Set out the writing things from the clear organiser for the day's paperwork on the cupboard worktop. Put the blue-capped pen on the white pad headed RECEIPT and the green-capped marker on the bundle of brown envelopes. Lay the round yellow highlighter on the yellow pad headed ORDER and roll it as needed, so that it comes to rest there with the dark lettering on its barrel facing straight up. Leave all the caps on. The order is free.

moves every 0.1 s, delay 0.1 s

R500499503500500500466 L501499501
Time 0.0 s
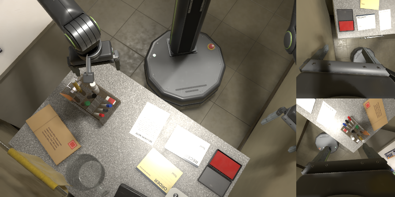C572 R463700337500600500401500484110e421636396 L604726290465592484432486572110e626704367

R501507502496500502500
R504519501491499505460
R507528501487498506460
R508533499484497507460 L500499502
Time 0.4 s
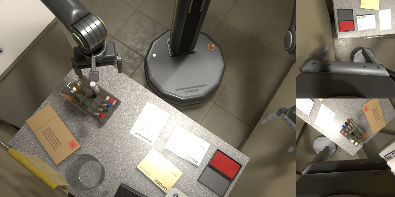C572 R465708336494599489402492483094e421647398 L604726290465592484432486572110e627704366

R508535499483497508460
R508535498483498508460
R508533497483498508460
R507533497484498508474
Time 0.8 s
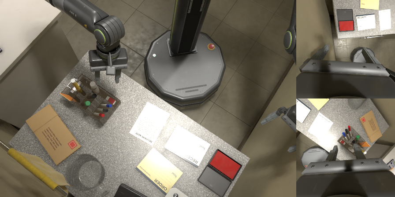C572 R468724335484592463404476483037e428684408 L604725290465592484432486572110e626704366

R505532496485499508500
R502529494485499507500
R499519495490499505500
R499508498496499503500
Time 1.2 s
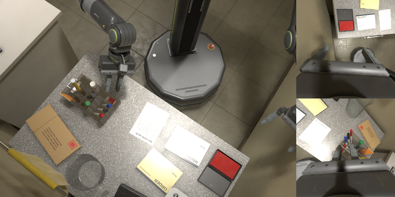C572 R470736332476581446407464487025e446708423 L604725290465592484432486572110e626704366

hold
hold
hold
hold
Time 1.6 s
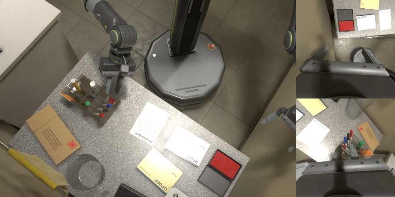C572 R469737332476580446408463487025e447709424 L604725290465592484432486572110e626704366

hold
R501497502
hold
R501499502
hold
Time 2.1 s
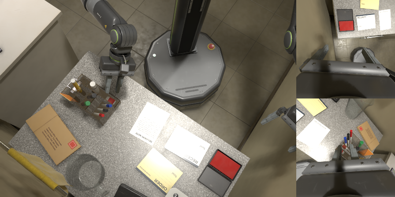C572 R469737332476580446408463487025e447708424 L604726290465592484432486572110e626704366

hold
R498507496
R496515490
R496518488
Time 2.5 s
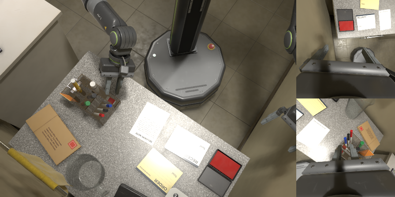C572 R468740330476580446408463487025e449710424 L604725290465592484432486572110e626704366

R496516489
R497514491499500500500
R497511493
R498508495
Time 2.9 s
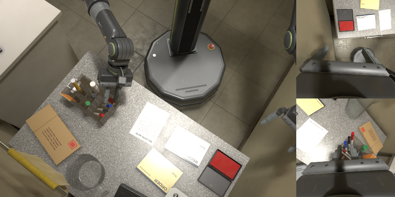C572 R467747325476580445408463487025e452713423 L604725290465592484432486572110e626704366

R499506496
R499503498
hold
hold
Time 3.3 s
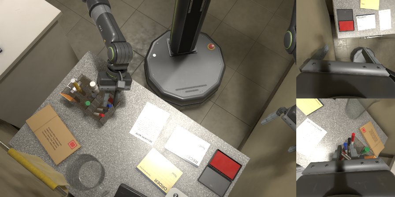C572 R466749324476580445408463487025e453714422 L604726290465592484432486572110e626704366

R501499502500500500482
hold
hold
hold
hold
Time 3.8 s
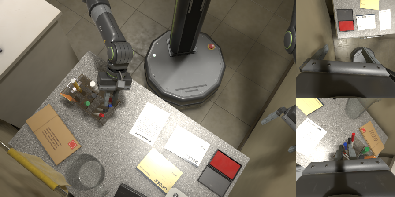C572 R466749324476580445408463487010e453714422 L604725290465592484432486572110e626704366

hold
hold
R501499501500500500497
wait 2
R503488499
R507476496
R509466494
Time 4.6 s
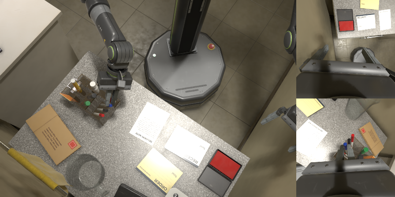C572 R467744323476580445408463487010e452713419 L604725290465592484432486572110e626704366

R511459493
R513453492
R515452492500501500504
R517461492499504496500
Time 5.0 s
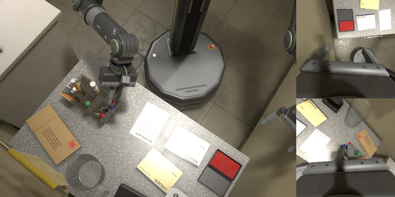C572 R473725319476580445408464487004e447709404 L604725290465592484432486572110e626704366

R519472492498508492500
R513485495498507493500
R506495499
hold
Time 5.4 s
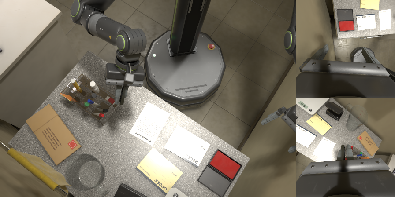C572 R478717316478581445404472496005e450709396 L604726290465592484432486572110e626704367

hold
R493503508501506497507
R485506515502512493513
R481508518502514492500
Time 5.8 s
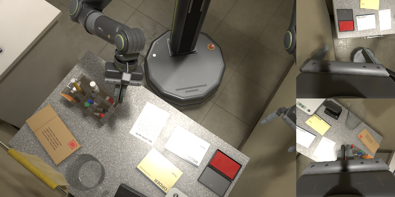C572 R475719319478583449403477504005e445705398 L604726290465592484432486572110e626704367

R481508518501514493520
R481507518500514494500
R481507517498514494500
R481508517497515494500
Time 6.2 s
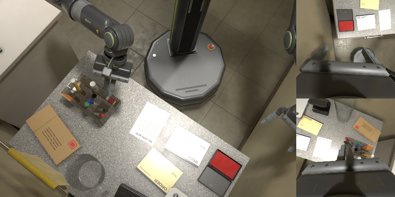C572 R466723327476585453404487526016e433693407 L604725290465592484432486572110e626704366

R481509517497515494500
R481510515496515495500
R481512513495515496500
R485516508494514497500
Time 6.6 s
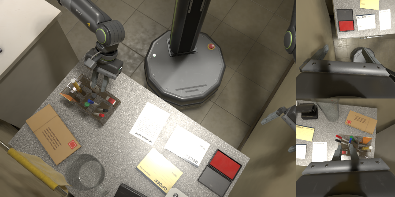C572 R457728333472584454412497548025e428683416 L604725290465592484432486572110e626704366

R489517504494513497500
R495511502496508498500
hold
hold
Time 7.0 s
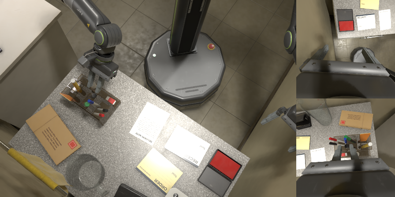C572 R454733334468582453419502559025e431688420 L604725290465592484432486572110e626704366

hold
hold
R496509494500500501500
R492519488501500502500
R492521488
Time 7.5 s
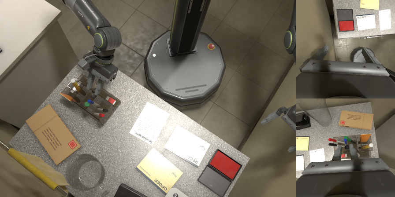C572 R452738331467582454419500559025e434694420 L604725290465592484432486572110e626704366

R494518490
R495514493
R497510495
R498504498
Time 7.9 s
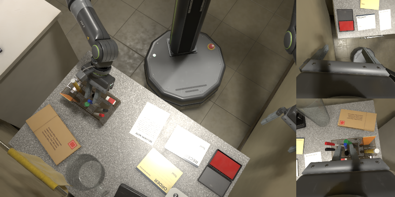C572 R449745327467582454419500559025e438700419 L604725290465592484432486572110e626704366

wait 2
R501499502500500500483
hold
R500500501
hold
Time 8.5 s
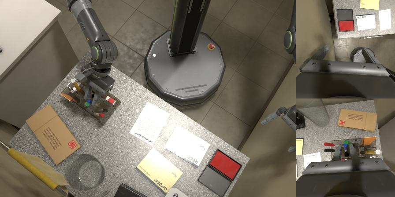C572 R449745326467582454419500558019e438700419 L604725290465592484432486572110e626704366

hold
hold
hold
R501498501499500501497
hold
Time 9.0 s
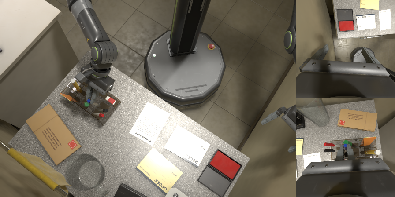C572 R449745326467582453419500558010e439700419 L604725290465592484432486572110e626704366

R501499501500500500500
hold
hold
hold
R500487501
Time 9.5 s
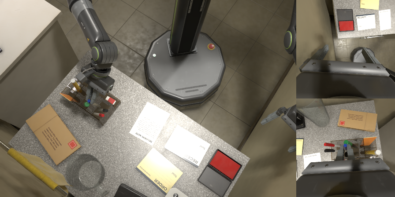C572 R449745326467582454419500558010e439700419 L604725290465592484432486572110e626704366

R499474499
R498462498
R497455497
R497450496500500499500
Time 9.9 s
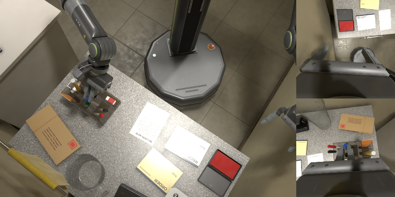C572 R448733325467582453419500558010e428684413 L604725290465592484432486572110e626704366

R498451495499502498500
R502469495496506493500
R506490494494509489500
R507503495494511487500
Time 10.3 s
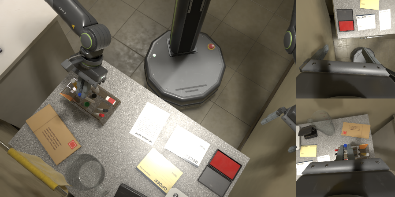C572 R448717322470583452423508563010e421662407 L604726290465592484432486572110e626704366

R508507495494511487500
R509509495494511487500
R510510495494512487500
R512511495494512486500
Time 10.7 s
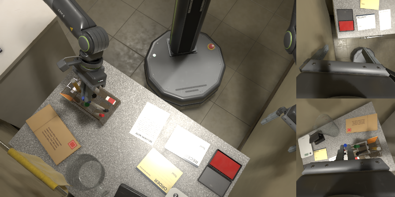C572 R452721320478583450439528574010e423670408 L604725290465592484432486572110e626704366

R513512495494512486500
R513512495495512486500
R513512495495511486500
R513513495496511487500
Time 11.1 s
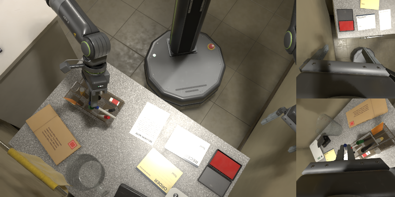C572 R457726316486583446462546580010e427681409 L604726290465592484432486572110e626704366

R514514496497512486500
R516514496497512486500
R518513495496512486500
R519513495497512486500
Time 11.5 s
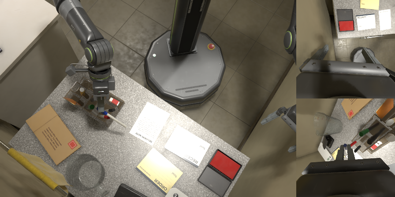C572 R463733314494582443488556582010e434694410 L604725290465592484432486572110e626704366

R519514495498511486500
R521515495498511486500
R522515495498511486500
R524514495499511485500
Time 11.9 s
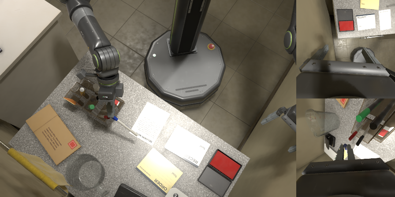C572 R472740311502581441516558580010e444706410 L604725290465592484432486572110e626704366

R525514495499512485500
R527513496499512485500
R528514496500511485500
R530514496501510485500
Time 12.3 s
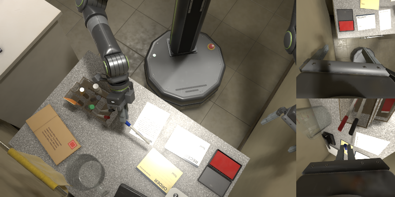C572 R484747308509579439543552574010e456717410 L604725290465592484432486572110e626704366

R532513495501510485500
R534513496501510485500
R536512497501510485500
R538511497502510485500
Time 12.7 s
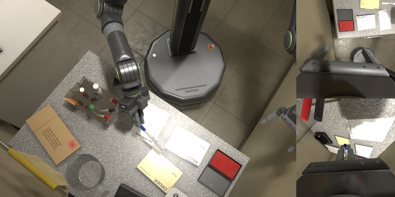C572 R498754305518576438565538566010e472725410 L604726290465592484432486572110e626704366

R540511497502510484500
R542512497503510485500
R543511498504509485500
R541510498503507486500
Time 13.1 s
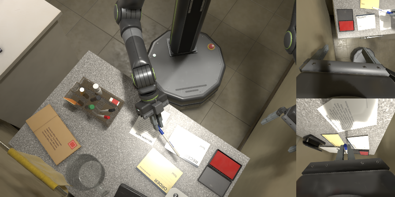C572 R516759303526574438581518556010e490731409 L604725290465592484432486572110e626704366

R537511500503506488500
R529513501502505491500
R521513502501504493500
R511508502
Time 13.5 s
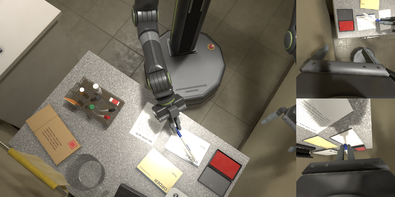C572 R531765303533571438588502548010e502733409 L604725290465592484432486572110e626704366

R503502501
hold
R500499501
hold
hold
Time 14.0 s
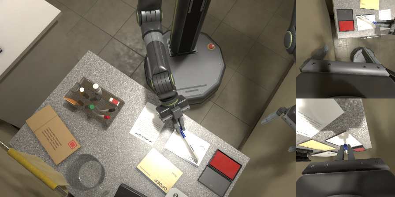C572 R533766303534571438588500547010e502733410 L604726290465592484432486572110e626704366

R500500501
R499500501
hold
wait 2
R500505500
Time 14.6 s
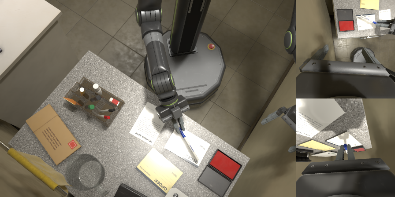C572 R532767303534571438588500547010e502733410 L604725290465592484432486572110e626704366

R500512500
R500512501
R501510501
R501508501
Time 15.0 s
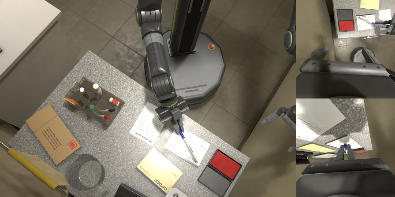C572 R532771303534571438588500547010e502733410 L604726290465592484432486572110e626704366

R500505501
R500502501
hold
hold
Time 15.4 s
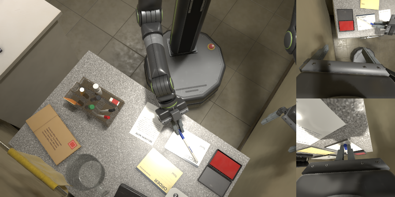C572 R532774303534571438588500547010e503733410 L604725290465592484432486572110e626704366

R500499501500500500521
hold
hold
hold
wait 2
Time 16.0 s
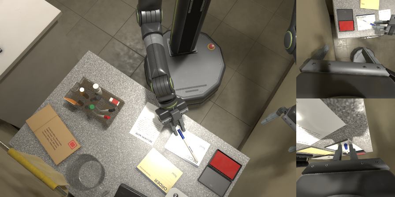C572 R532774303534571438588500547031e502733410 L604725290465592484432486572110e626704366

hold
hold
hold
R498486504498500500500
